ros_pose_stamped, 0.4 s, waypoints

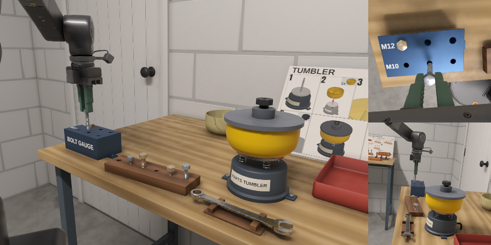R 603 -198 143, 0 0 -100, -86 -51 0, 16. Base. Camera -278 -151 318, 89 -37 -25, -38 -93 1
pose: {position: {x: 0.6028, y: -0.1980, z: 0.1430}, orientation: {x: 0.868, y: -0.496, z: 0.001, w: 0.001}}
gripper: {position: 0.0160}
base: {forward: 0.0000, left: 0.0000, turn_left: 0.000}

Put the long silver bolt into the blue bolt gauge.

pose: {position: {x: 0.6028, y: -0.1980, z: 0.1180}, orientation: {x: 0.870, y: -0.493, z: 0.002, w: 0.001}}
gripper: {position: 0.0000}
base: {forward: -0.0004, left: -0.0002, turn_left: 0.000}
